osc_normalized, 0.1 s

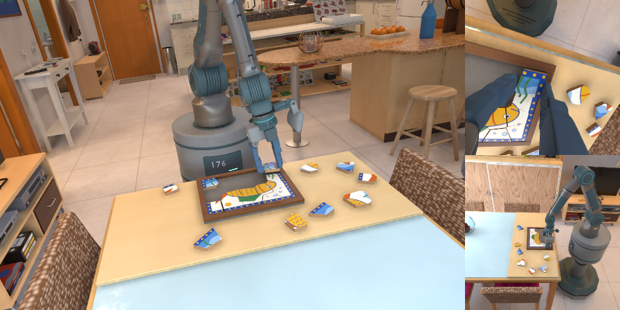R 409 139 801, 0 19 -98, 2 98 19, 46. Base. Camera 1309 -118 1295, -89 12 -43, 19 98 -11

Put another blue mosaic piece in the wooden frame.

[-0.002, -0.003, -0.008, 0.000, 0.000, 0.000, 0.09, 0.000, 0.000, 0.000]
